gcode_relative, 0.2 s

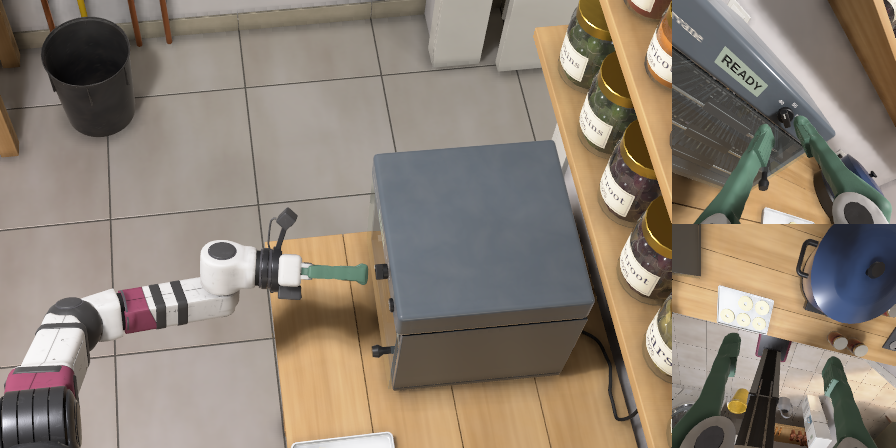R 537 22 420, 0 0 -100, 0 -100 0, 100. L 512 484 253, 99 -16 -5, -3 -49 87, 26. Camera 342 -307 1788, 8 50 -86, 99 -13 2

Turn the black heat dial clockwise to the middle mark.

T1 G91 G1 X2.3 Y-0.4 Z-0.9
T2 G91 G1 X11.9 Y-0.7 Z3.7 A-0.2 B-1.3 C2.1 S30.0
